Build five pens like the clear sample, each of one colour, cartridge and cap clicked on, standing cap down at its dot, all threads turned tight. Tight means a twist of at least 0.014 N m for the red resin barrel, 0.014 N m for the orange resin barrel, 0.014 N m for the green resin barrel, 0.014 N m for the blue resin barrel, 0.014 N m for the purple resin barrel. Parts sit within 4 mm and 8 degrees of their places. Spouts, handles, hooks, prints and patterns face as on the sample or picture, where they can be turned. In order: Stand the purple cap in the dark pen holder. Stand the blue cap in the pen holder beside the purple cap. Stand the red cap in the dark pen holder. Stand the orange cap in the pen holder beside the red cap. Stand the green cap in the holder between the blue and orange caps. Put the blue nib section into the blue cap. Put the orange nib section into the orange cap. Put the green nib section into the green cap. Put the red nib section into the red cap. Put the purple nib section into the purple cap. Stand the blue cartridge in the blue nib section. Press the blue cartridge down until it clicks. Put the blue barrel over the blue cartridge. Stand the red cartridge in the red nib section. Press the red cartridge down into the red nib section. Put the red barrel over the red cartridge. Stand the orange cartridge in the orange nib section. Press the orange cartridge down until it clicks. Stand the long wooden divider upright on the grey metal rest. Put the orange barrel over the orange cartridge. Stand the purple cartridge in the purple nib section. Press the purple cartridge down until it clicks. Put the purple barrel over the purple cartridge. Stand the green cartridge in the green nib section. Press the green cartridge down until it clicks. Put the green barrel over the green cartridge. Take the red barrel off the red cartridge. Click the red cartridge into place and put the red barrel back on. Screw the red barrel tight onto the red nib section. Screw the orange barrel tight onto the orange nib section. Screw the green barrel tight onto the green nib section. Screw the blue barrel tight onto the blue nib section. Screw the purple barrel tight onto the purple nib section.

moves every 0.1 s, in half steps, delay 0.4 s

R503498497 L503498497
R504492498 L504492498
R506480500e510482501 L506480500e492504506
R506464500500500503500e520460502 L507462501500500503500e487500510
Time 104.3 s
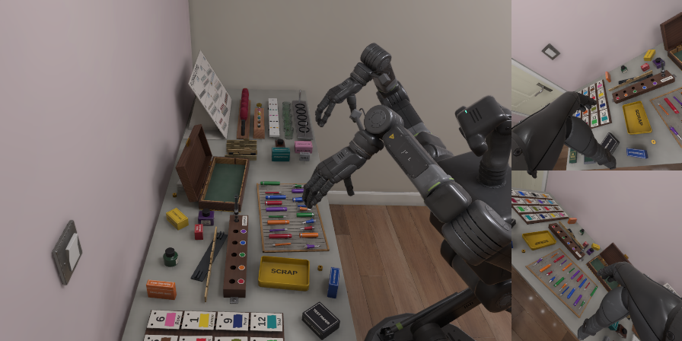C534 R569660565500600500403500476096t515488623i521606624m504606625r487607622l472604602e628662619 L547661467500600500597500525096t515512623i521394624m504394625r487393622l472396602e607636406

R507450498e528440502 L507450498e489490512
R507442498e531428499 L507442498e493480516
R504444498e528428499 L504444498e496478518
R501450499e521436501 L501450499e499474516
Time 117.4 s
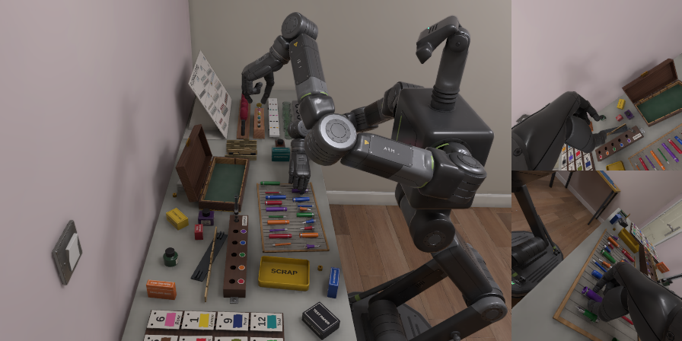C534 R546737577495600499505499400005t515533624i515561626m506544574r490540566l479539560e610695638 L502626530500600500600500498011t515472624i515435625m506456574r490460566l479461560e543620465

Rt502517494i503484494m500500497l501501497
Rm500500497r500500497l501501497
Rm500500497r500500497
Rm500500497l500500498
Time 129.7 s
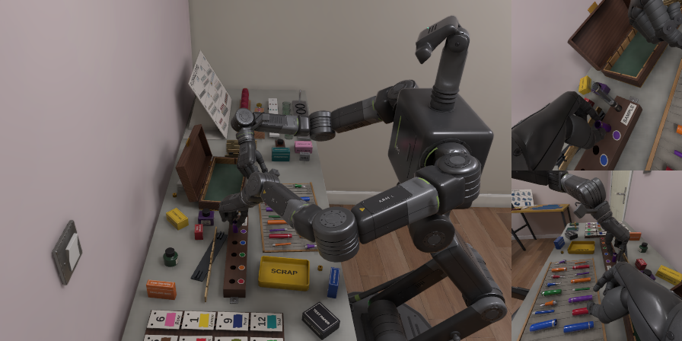C534 R510714561555580477463500407011t515528624i515565626m506543574r490540566l478539560e565688610 L487725514500600500586500450003t516465624i516440626m506455563r490457556l478458551e548663434

hold
hold
hold
L501496501
hold
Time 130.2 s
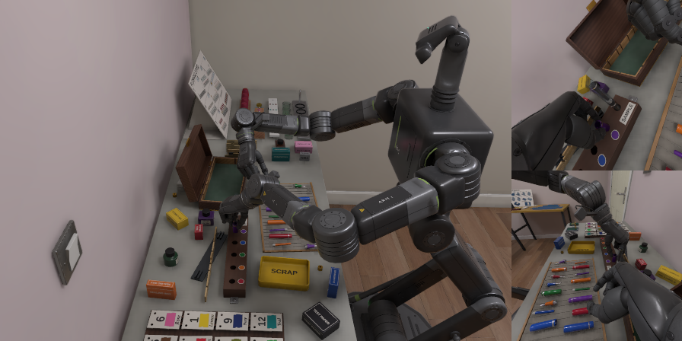C534 R510714561555580477463500407011t515528624i515565626m506543574r490540566l478539560e565688610 L487726514500600500586501450003t516465624i516440626m506455563r490457556l478458551e548664434

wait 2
Lt501494498i500506498
Lt500499500i500501500
Lt500501500i500499500
Lt500501500i500499500
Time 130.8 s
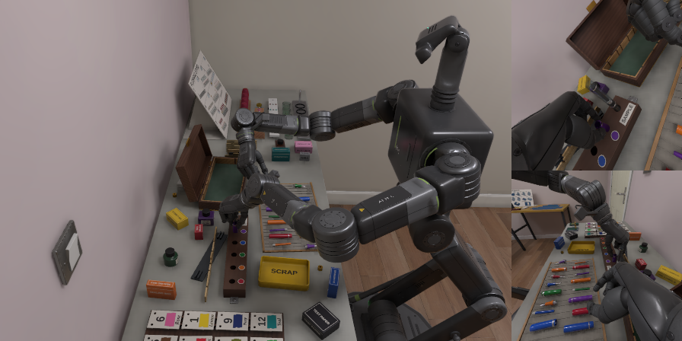C534 R510714561555580477463500407011t515528624i515565626m506543574r490540566l478539560e565688610 L487726515500600500586501450003t516465624i516440626m506455563r490457556l478458551e548664434

Lt500502500i500498500
Lt500502500i500498500
Lt500504500i500496500
Lm500500502r500501502l500501501
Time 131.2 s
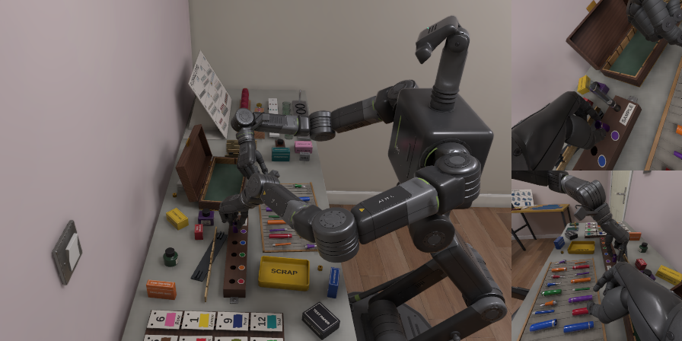C534 R510714561555580477463500407011t515528624i515565626m506543574r490540566l478539560e565688610 L487726515500600500586501450006t515467624i516438626m506455563r490457556l478458551e548664434

Li499498500m500502506r500502506l501502505
Lm500500506r500501504l500501503
L501496499m500503505r500503504l501502505
L503490497i500501499m500502504r500502504l500501504
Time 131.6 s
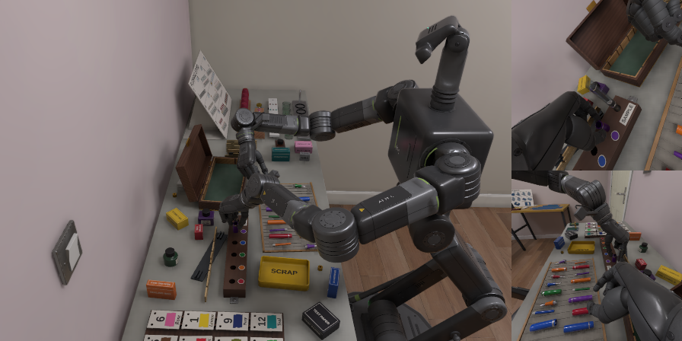C534 R510714561555580477463500407011t515528624i515565626m506543574r490540566l478539560e565688610 L487726515500600500586501450011t515471624i516434626m506455563r490457556l478458551e548664434

L503482497m500501504
L501466499
L501460499r500500502l501500501e496474496
L501470499m500499502l501500501
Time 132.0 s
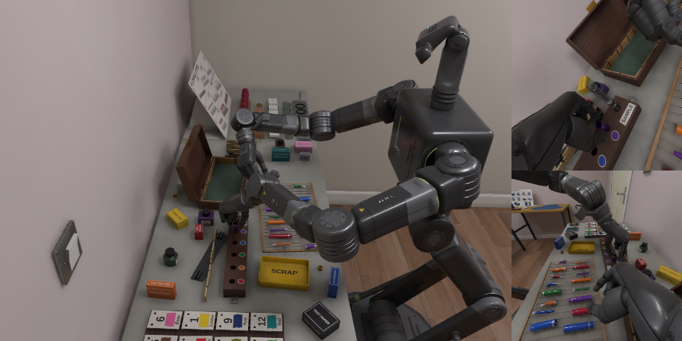C534 R510714561555580477463500407011t515528624i515565626m506543574r490540566l478539560e565688610 L487725514500600500586500450010t515471624i515434626m507458570r490460562l478461557e548663434

hold
Lr500499501
hold
Ri500499500
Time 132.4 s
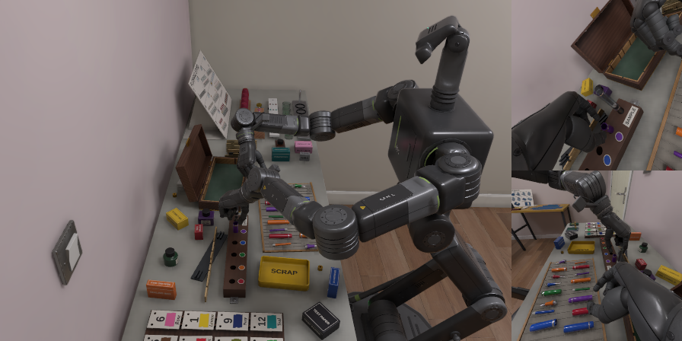C534 R510714561555580477463500407011t515528624i515565626m506543574r490540566l478539560e565689610 L487719514499600500586501450010t515471624i515434625m507457573r490461565l479461559e547660433

R514492500500494503500t500501500i500498500 L501488493504500498500
R530484501502488507500t500506499i501493498m500500499r500500499l501500499 L500472483511500494500
R559492502503474514500t500502500i500498500m499500500r500499500l501500500 L494464461525500488500
R589512502503458523500t500503499i500496499r500500499e542518537 L489468437539500482500
R609538505505448527500t499498501i499503501m500500501r500500501e555516553 L486482420549498481500
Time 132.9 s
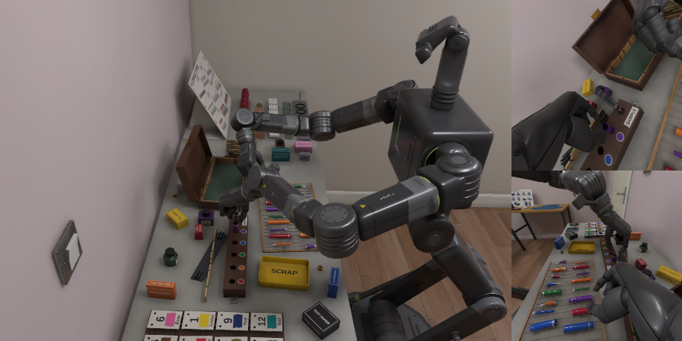C534 R511713561555580478464500407011t515528624i515564626m506543574r490540566l478539560e565689611 L487719514500600501586501450011t515471624i515434625m507457574r490460566l479461559e547659433

R613554506505446527500t500501500i500499500r500501500e559516551 L486490417553498479500
R595562505503456520500t500507498i501493498m500500498r500500498l500500499 L484498418552498478500
R568562504500468514500t500501500i500501500m500501500r500500499l500500501 L483502417553500476500
R535542504500482508500t500499501r500500501l500500501 L483508414556500476500
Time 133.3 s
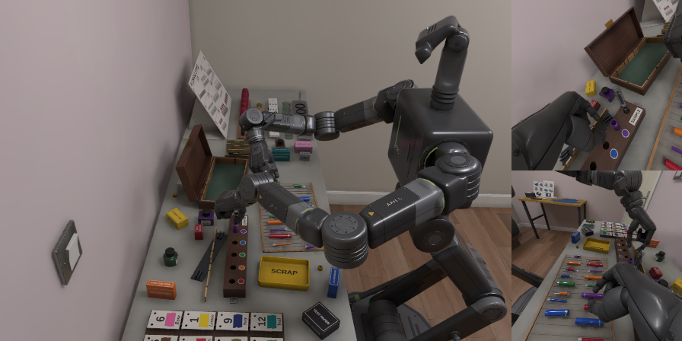C534 R526716562547588493488499401006t515532624i516561625m506543574r490540566l479539559e572692618 L485713505510597524587503450011t515471624i515434625m507457574r490460566l479461559e553660421

R514520503m500500501r500500501l500500501 L481512410560500475500
R503502500 L486510422553500479500
L492508442544500484500
L498504468525500491500
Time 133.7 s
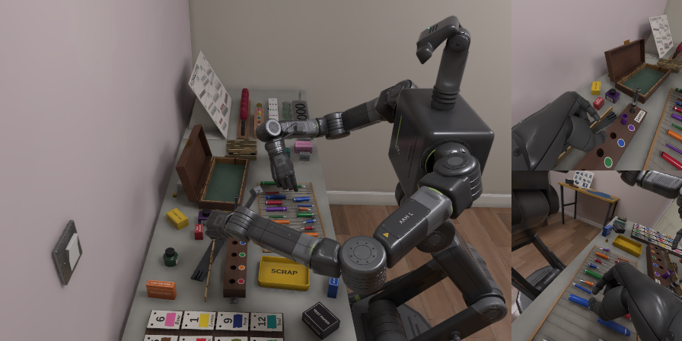C534 R540727564537593504512500401004t515533624i516560625m506544574r490540565l479539560e581695623 L482713489524579556588507453011t515471624i515434625m507457574r490460566l479461559e561671415

hold
hold
L501496501
hold
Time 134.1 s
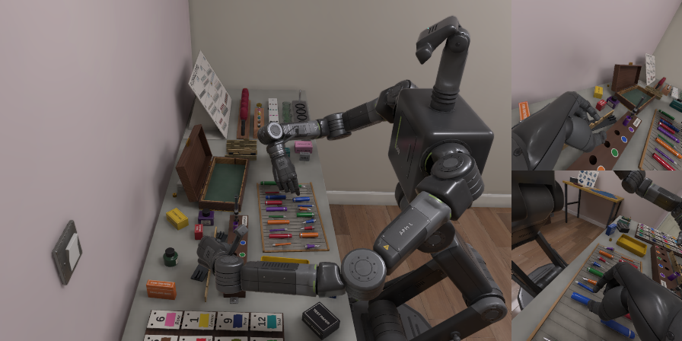C534 R540728564537593505512500401007t515531625i516562625m506544574r490540566l479539560e581695623 L480715477531556577589510456011t515471624i515434625m507457574r490460566l479461559e562679420

hold
hold
R501498501
hold
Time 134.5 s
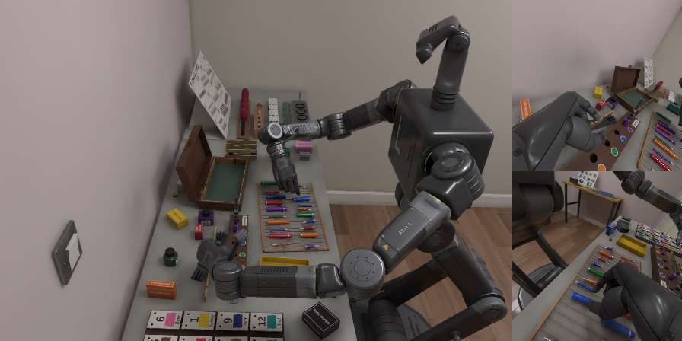C534 R540728564537593505512500401007t515531625i516562625m506544574r490540566l479539560e581695623 L480714477532555577589510456011t515471624i515434625m507457574r490460566l479461559e562679420

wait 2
R501516501
R501534501
R503542500
R503534500
R501524501
R501516501
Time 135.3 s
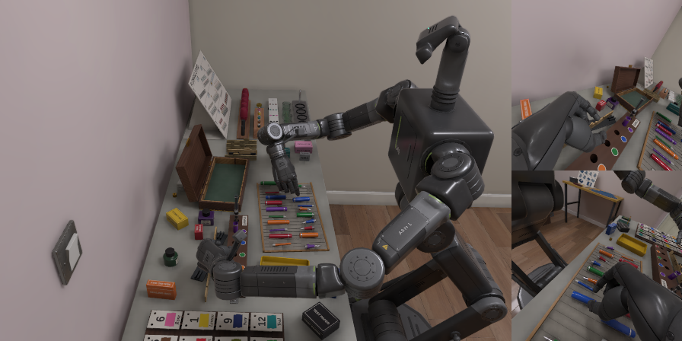C534 R540731564537593504512500401007t515531625i516562625m506544574r490540566l479539560e582696623 L480714477532555577589510456011t515471624i515434625m507457574r490460566l479461559e562679420

R501510501
hold
hold
hold
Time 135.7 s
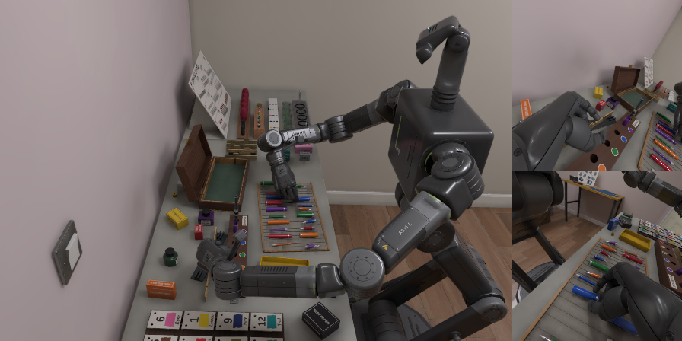C534 R540737564537593504512500401007t515531625i516562625m506544574r490540566l479539560e583698622 L480714477532555577589510456011t515471624i515434625m507457574r490460566l479461559e562679420

Rt499506500i500496501
hold
Rt499506500i500495500
Rt500505498i501495498
Rt501512496i502488496m500500498r500500498l500500498
Rt501518493i503483493m500500497r500500497l501500497
